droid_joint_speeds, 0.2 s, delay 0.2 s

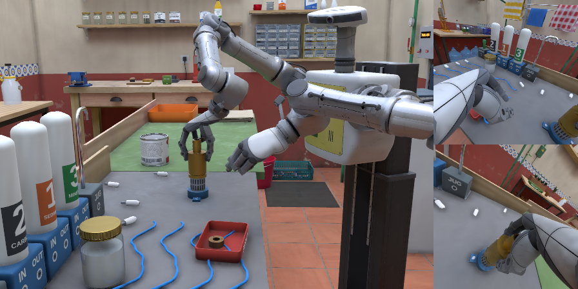R joints 120 31 -104 98 -90 85 -51, 555 -10 127, 0 0 -100, 73 -69 0, 49, tips 13 18 134, 26 83 136, 7 83 135, -11 45 62. L joints 49 86 -36 139 -126 62 -62, 517 203 151, 32 -62 -72, -89 -45 0, 7, tips 16 -34 134, 17 -68 135, 7 -47 80, -11 -43 72. Torso joints 667. Base. Camera 900 1162 457, -32 -92 -23, -94 33 -1

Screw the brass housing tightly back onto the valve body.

[-0.22, -0.21, -0.10, -0.78, 0.87, 0.57, 1.22, 0.67, 0.005, 0.002, 0.001, 0.000, 0.000, 0.000, 0.000, 0.000, 0.000, 0.000, 0.000, 0.000, 0.00, 0.00, 0.00, 0.00, 0.00, 0.01, 0.00, 0.93, 0.000, 0.000, 0.000, 0.000, 0.000, 0.000, 0.000, 0.000, 0.000, 0.000, 0.000, 0.000, 0.000, 0.000, 0.000, 0.00]
